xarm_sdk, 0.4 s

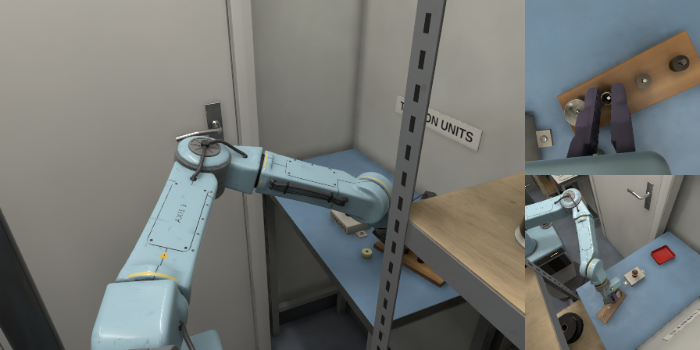R 640 282 46, 63 1 -78, 2 -100 0, 12. Camera 126 -249 609, 28 83 -49, 94 -35 -5
arm.set_servo_cartesian([640.2, 282.0, 45.6, -179.7, -38.8, 0.8])
arm.set_gripper_position(139)

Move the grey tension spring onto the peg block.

arm.set_servo_cartesian([639.8, 281.8, 44.5, -179.7, -38.8, 0.8])
arm.set_gripper_position(259)
